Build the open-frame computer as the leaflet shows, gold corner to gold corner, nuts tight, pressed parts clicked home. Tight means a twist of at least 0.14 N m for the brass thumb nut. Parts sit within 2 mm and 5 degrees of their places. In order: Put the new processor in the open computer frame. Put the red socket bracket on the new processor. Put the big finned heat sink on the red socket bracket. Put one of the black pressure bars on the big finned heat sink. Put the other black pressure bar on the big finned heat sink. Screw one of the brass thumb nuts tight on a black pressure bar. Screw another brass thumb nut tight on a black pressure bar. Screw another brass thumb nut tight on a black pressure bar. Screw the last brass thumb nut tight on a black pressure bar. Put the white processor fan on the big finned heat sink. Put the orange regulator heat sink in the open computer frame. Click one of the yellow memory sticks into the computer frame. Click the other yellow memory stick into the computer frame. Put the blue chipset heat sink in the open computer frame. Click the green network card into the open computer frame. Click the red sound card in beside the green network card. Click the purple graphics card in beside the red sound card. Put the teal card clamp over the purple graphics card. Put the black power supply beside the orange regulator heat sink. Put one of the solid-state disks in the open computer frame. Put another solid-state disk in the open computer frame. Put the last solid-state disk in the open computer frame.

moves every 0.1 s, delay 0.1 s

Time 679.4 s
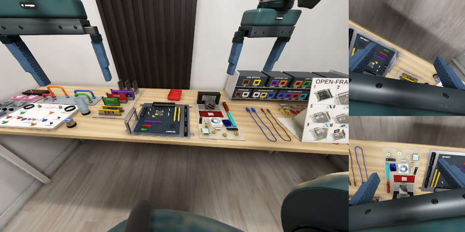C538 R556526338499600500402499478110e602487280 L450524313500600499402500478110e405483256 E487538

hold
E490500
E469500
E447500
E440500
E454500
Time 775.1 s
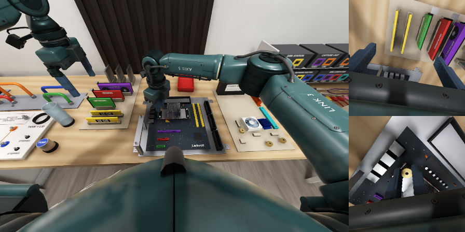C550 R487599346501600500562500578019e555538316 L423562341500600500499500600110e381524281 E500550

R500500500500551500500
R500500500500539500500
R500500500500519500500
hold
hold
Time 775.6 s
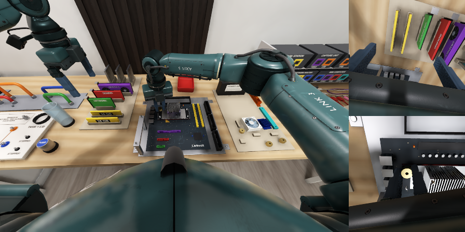C550 R487599346501600500597499526019e555537316 L423563341500600500499500600110e381524281 E500550

R500500500500501500510
R500500500500501500506
hold
hold
R500498500
R500491500
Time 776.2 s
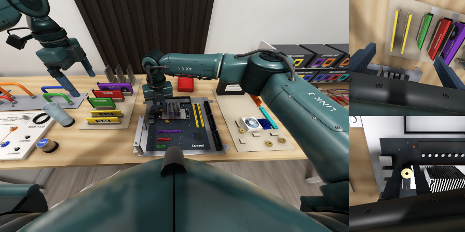C550 R487599346501600500597499525025e555537316 L423563341500600500499500600110e381524281 E500550

R500481500
R502470499500499500500
R507464497500497500500
R519470493500491500500
R531482488500484500509
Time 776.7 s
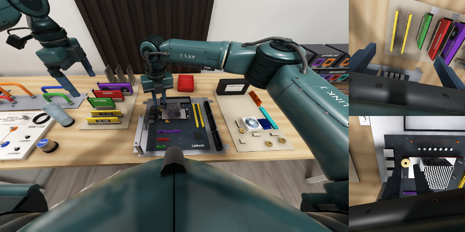C550 R489587346501600500596499527025e557531316 L423563341500600500499500600110e381524281 E500550

R537492486500482499500
R538497486500481499500
R537501486499481500500
R537503486499482500500
R537504486500482500500
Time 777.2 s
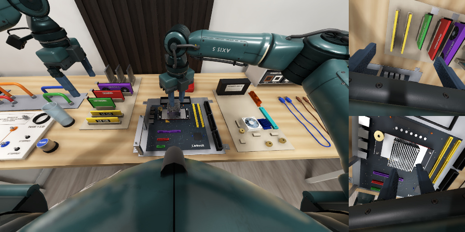C550 R508582338501600500582499557034e578529313 L423563341500600500499500600110e381524281 E500550

R537505486500482500500
R537506485499482500500
R536506485499482499500
R536507486500482499500
R537508486500482500500
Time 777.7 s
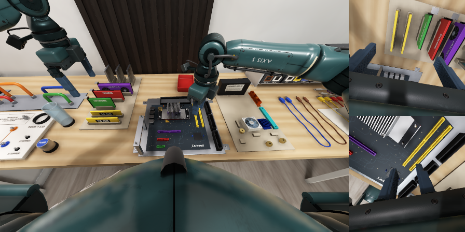C550 R528585330500600500557500582034e598531305 L423563341500600500499500600110e381524281 E500550

R537508486499482500500
R537507486499481499500e531503474
R537508486500481499500e530501471
R536508486500482500500
R537508486500482500500
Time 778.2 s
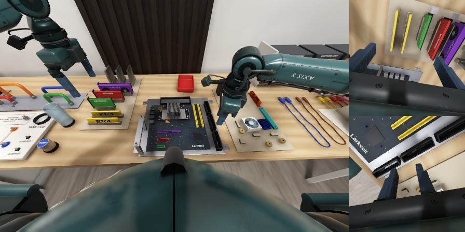C550 R548589322500600500525500597034e616534291 L423563341500600500499500600110e381524281 E500550

R537507486500482500500
R537508486499481499500
R536508486499481499500
R536507486500482500500
R537507486500482500500
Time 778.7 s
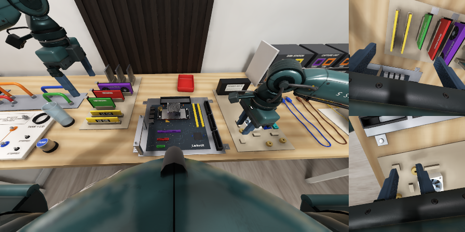C550 R569593313500600499490501599034e630536270 L423562341500600500499500600110e381524281 E500550

R537508486500481499500
R536508486500482499500
R531506488499484500500
R525505491500487500500
R518504494500491499500
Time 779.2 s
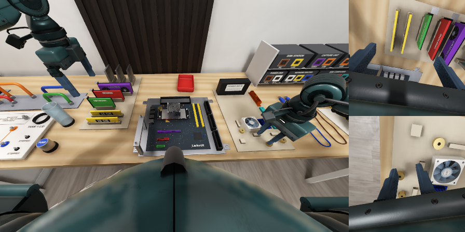C550 R588597305500600499458501591034e636538248 L423562341500600500499500600110e381524282 E500550

R513503495500494499500
R507501497500497500500
hold
hold
hold
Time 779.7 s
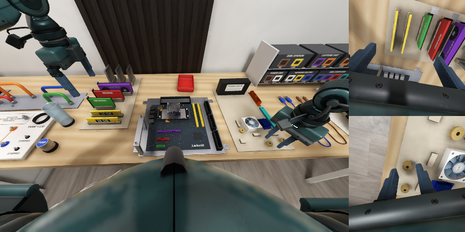C550 R594599303500600499449501586034e637538242 L423562341500600500499500600110e381524281 E500550

hold
R500505501500499500500
R500511501
R500515501
R500515501
R500510500
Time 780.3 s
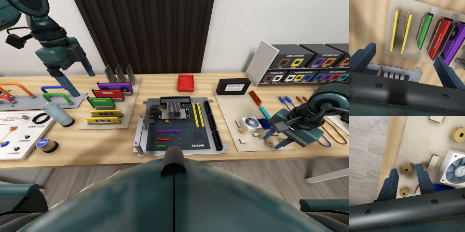C550 R594603303500600499448501585034e637538243 L423562341500600500499500600110e381524281 E500550

R500504500
hold
hold
R500500500499500500479
hold
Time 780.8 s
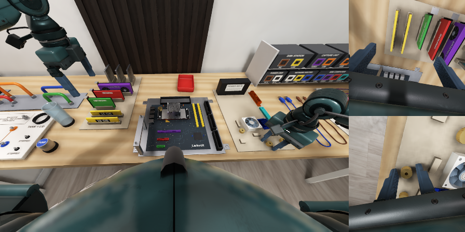C550 R594605303500600499448501585033e637538243 L423562341500600500499500600110e381524281 E500550

hold
hold
hold
R500500500500500500493
R500500500500500500504
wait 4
R499492500500499500500
R496483501500498500500
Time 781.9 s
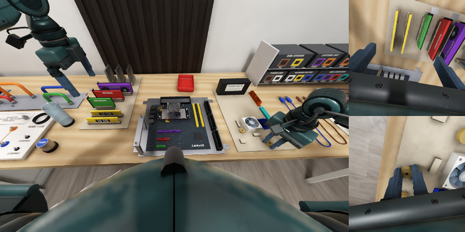C550 R594605303500600498448502585019e637538243 L423562341500600500499500600110e381524281 E500550

R489481505500493500500
R481484508500488500500
R475489510500485500500
R472493511500483500500e495497532
R471496512500482500500e493497533
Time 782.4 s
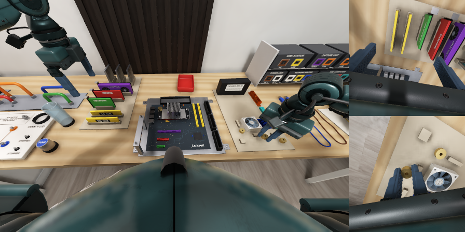C550 R585597307500600498432501573019e636538251 L423562341500600500499500600110e381524281 E500550

R471497512500482501500e491497533
R471498512500483501500e490499532
R471497512501483500500e487499532
R471498512500482500500e486499532
R471497512500482500500e484497530
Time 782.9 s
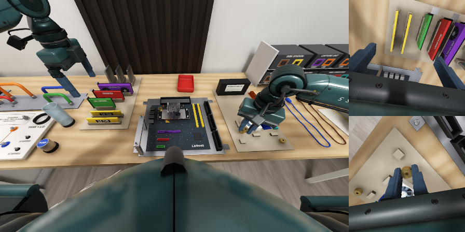C550 R569596314501600499411501546019e630537269 L423563341500600500499500600110e381524281 E500550

R471497512500483501500
R471497512500483501500
R471498512500482500500
R471499512501482500500
R471499512501483500500
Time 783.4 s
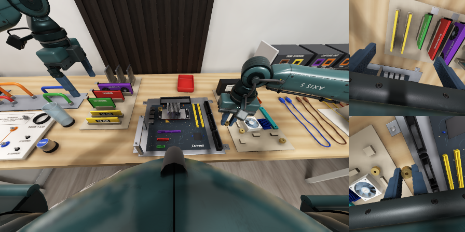C550 R553594321501600499401501513019e620536286 L423563341500600500499500600110e381524281 E500550

R471499512500483500500
R471500512500483500500
R471501512500482501500
R471502512500482501500e475499519
R471503512500483500500e475499518
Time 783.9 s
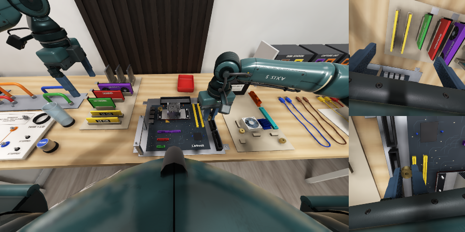C550 R537594328501600499402500479019e607537299 L423563341500600500499500600110e381524281 E500550

R471503512501483500500e472499517
R472503511501483500500
R476502510500485500500
R480502509500488500500
R485502506500491501500
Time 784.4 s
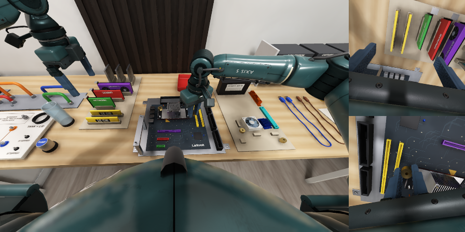C550 R522595335501600499413501451019e593536308 L423562341500600500499500600110e381524282 E500550

R490501504500494501500
L500500500
R499500501
hold
hold
R500502500
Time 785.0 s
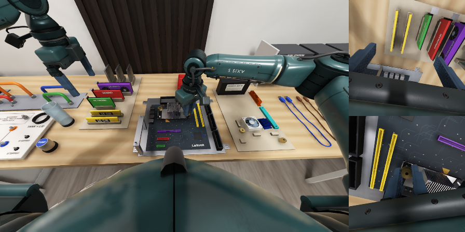C550 R518596336500600499417500444019e588537310 L423562341500600500499500600110e381524282 E500550

R500505500500500499500
R500507500
R500507500
hold
R500502500
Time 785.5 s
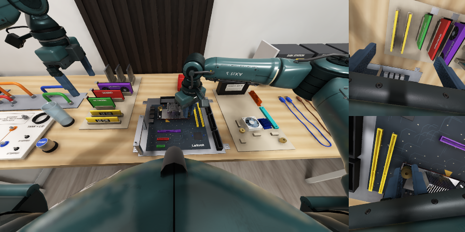C550 R518599336501600499417501445019e588538311 L423562341500600500499500600110e381524281 E500550

hold
hold
R500501500500522500500
R500501500500545500500
R500501500501553500500
R500501500501554500500
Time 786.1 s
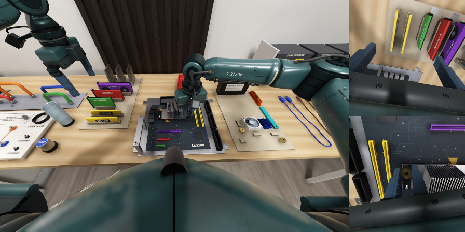C550 R518599336501600499401501485019e588538311 L423562341500600500499500600110e381524282 E500550

R500501500500553500500
R499501500500553500500
R499501500500554500500
R499501500500554500500e500498500
R499501500500554500500
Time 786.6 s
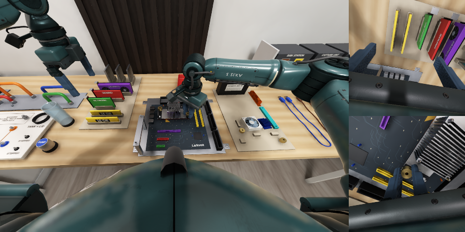C550 R518599336501600499435502576019e588539310 L423562341500600500499500600110e381524282 E500550

R499501500500553500500
R499501500500553500500
R499501500500553500500
R499501500501554500500
R499501500501554500500
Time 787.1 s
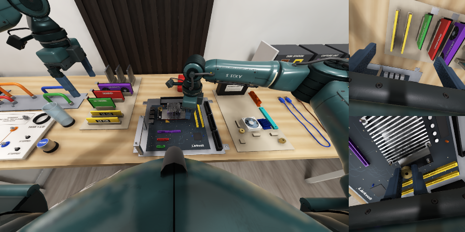C550 R518599336501600499531501595019e588540310 L423563341500600500499500600110e381524282 E500550

R499501500500553500500
R499501501500553500500e498497501
R499501501500553500500
R499501501500553500500
R499501501500553500500
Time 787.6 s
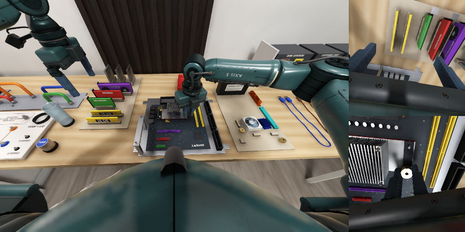C550 R518599336501600499597499524019e588539310 L423562341500600500499500600110e381524282 E500550

R499501501500554500500
R500501501500554500500
R500501501500554500500
R500501501500553499500
R500501501500553499500
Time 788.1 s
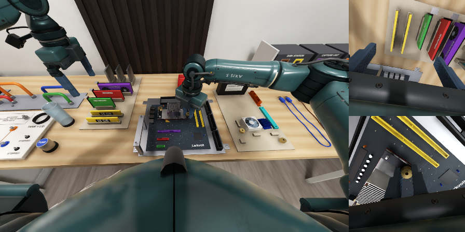C550 R518599336501600499571499429019e588540310 L423562341500600500499500600110e381524282 E500550

R500501501500553500500
R500500501500550500500
R500500501500531499500
hold
R500500500500502500500
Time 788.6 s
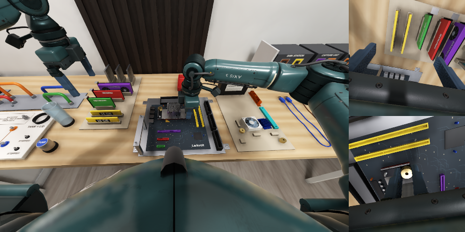C550 R518599336501600499501499400019e588541310 L423562341500600500499500600110e381524282 E500550

hold
hold
R500500500500499500510
R500500500500499500507
hold
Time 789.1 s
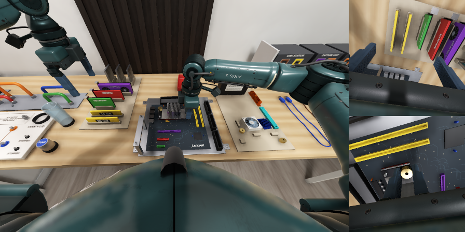C550 R518599336501600499501499400025e588541310 L423562341500600500499500600110e381524281 E500550

hold
R500500500500497500500
R500500500500478500500
R500500500500457500500e500497500
R500500500500448500500
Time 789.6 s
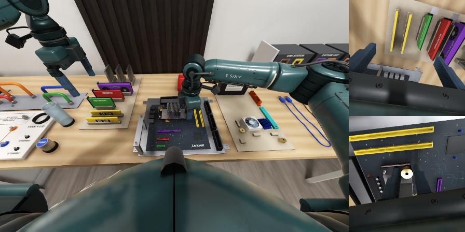C550 R518599336501600499524499403026e588541310 L423562341500600500499500600110e381524281 E500550

R500501500500447500500
R500501500500447500500
R500500500500447500500
R500500500500447500500
R500500500500447500500
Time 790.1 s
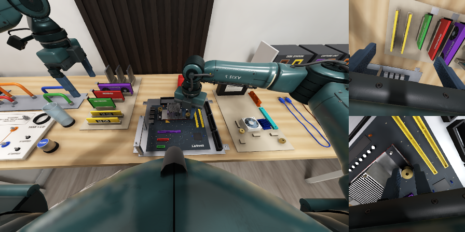C550 R518600336501600499595498469026e588541310 L423563341500600500499500600110e381524281 E500550

R500500500499447500500
R500500500499446500500
R500500500500447500500
R500500500500447501500
R500500500500447500500
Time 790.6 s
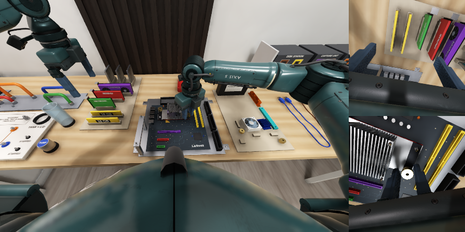C550 R518600336501600499576499564026e588541310 L423563341500600500499500600110e381524281 E500550

R500500500500447500500e501495500
R500500500500447500500
R500500500499447500500
R500499500499447500500
R500500500500447500500
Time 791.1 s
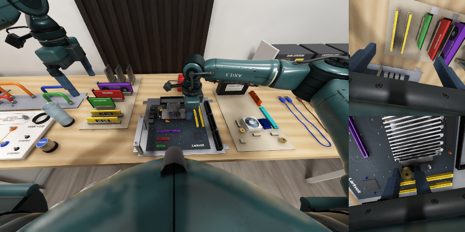C550 R518599336502600499486501599026e588539311 L423562341500600500499500600110e381524281 E500550

R500500500500446500500
R500500500500446500500
R500500500499447500500
R500500500499447500500
R500500500500447501500
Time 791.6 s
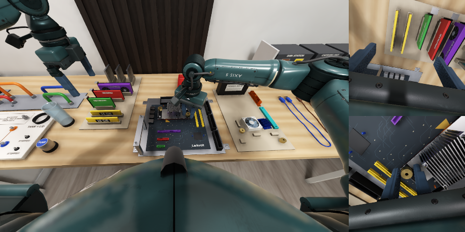C550 R518599336502600499408502540026e588539311 L423562341500600500499500600110e381524281 E500550

R500500500500447501500
R500500500500447500500
R500500500500446499500e498495501
R500500500500446500500
R500500500500451500500
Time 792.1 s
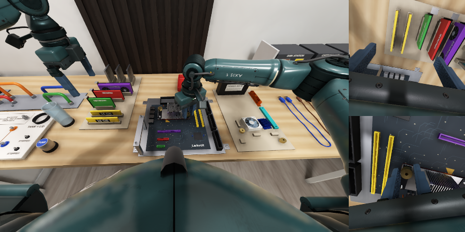C550 R518599336501600500418501442026e588538310 L423562341500600500499500600110e381524281 E500550

R500501500500470500500
R500500500500489500500
hold
R500500500500500500487
hold
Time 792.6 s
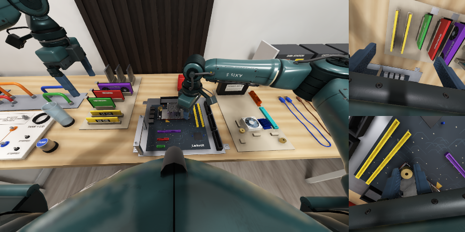C550 R518599336501600499445500416025e588538310 L423562341500600500499500600110e381524281 E500550

hold
hold
R500500500500504500500
R500500500500523500493
R500500500500543500504
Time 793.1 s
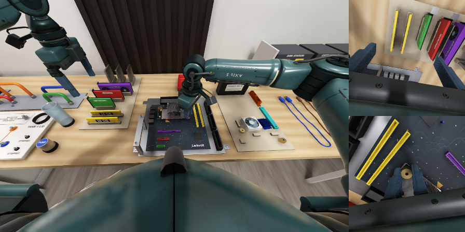C550 R518599336501600500439500421019e588538310 L423562341500600500499500600110e381524281 E500550

R500500500500551500500
R500500500500553500500
R500500500500553500500
R500500500500553500500
R500500500500554500500e500499500
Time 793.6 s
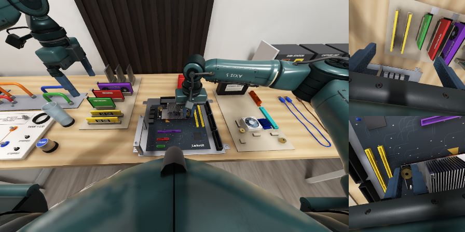C550 R518599336501600499400501506019e588539310 L423562341500600500499500600110e381524281 E500550

R499500500500553500500
R499500500500553500500
R499500500500553500500
R499500500500553500500
R499500500500553500500e498497501
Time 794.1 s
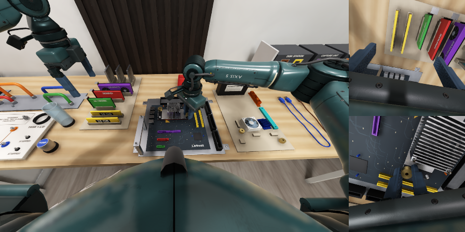C550 R518600336501600499453501588019e588540310 L423563341500600500499500600110e381524281 E500550

R499500500500553500500
R499500500500554500500
R499500500500554500500
R499500500500553500500
R499500500500553500500
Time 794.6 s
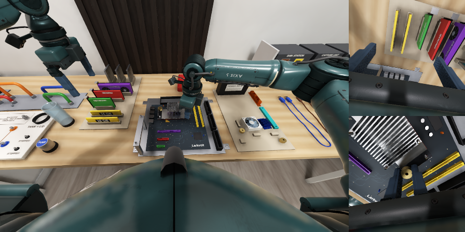C550 R518599336501600499550500587019e588539310 L423562341500600500499500600110e381524281 E500550

R499500501500553500500
R499500501500553500500
R499500501500554500500
R499500501501554500500
R500500501501553499500e500498500
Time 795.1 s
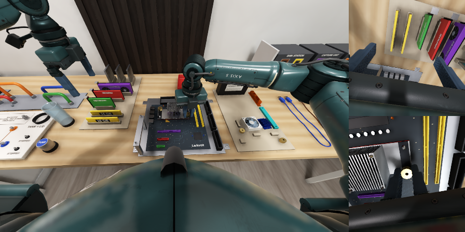C550 R518599336501600499600499503019e588540310 L423562341500600500499500600110e381524282 E500550

R500499501500553500500
R500499501500553500500
R500499501500553499500
R500499501500553499500
R500499501500553500500e498498501
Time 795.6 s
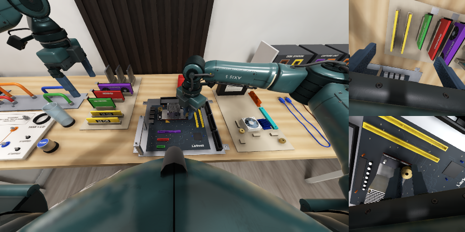C550 R518600336501600499555498417019e588541310 L423563341500600500499500600110e381524281 E500550

R500499501501550500500
R500499500501531500500
R500499500500511500500
hold
hold
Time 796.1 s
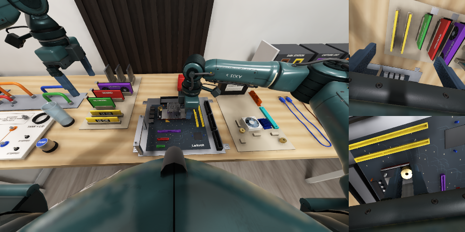C550 R518599336501600499500499400019e588540310 L423562341500600500499500600110e381524281 E500550

hold
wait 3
R500498500500499500510
R500498500500500500507
hold
R500501500
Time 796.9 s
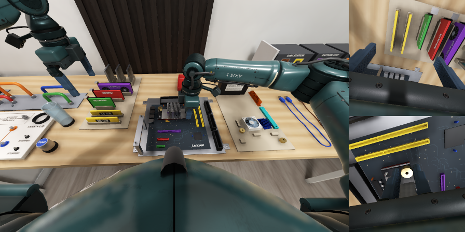C550 R518599336501600499500499400026e588540310 L423562341500600500499500600110e381524282 E500550

R500501500500487500500
R500501500500466500500
R500500500500452500500
R500500500500448500500
R500500500500447500500
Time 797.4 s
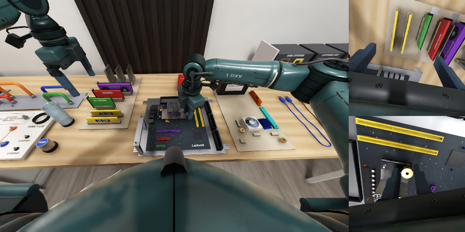C550 R518599336501600499552499414026e588540310 L423562341500600500499500600110e381524281 E500550

R500500500500446500500
R500500500500446500500
R500500500500447500500
R500500500500447500500
R500500500500447500500e500497500
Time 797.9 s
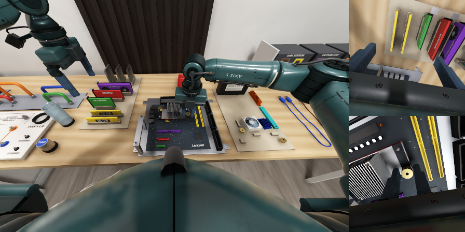C550 R518599336501600499600499499026e588540310 L423562341500600500499500600110e381524281 E500550

R500500500500446500500
R500500500500447500500
R500500500500447500500
R500500500500447500500
R500500500500447500500
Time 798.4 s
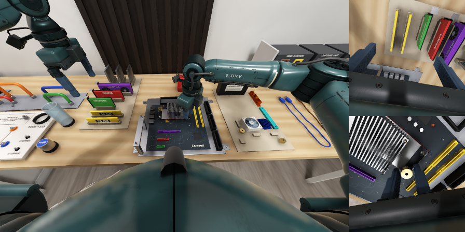C550 R518599336501600499553500585026e588540310 L423563341500600500499500600110e381524281 E500550

R500500500500447500500
R500500500499446500500
R500500500499447500500
R499500500500447500500
R500500499500447500500
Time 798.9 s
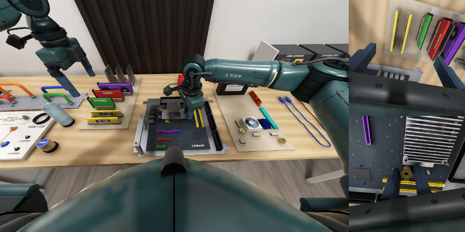C550 R518599336501600499456501590026e588540310 L423563341500600500499500600110e381524281 E500550

R500500499500447500500e501495500
R500500500500446500500
R500499501500447500500
R500500500499447500500
R500501500499447500500
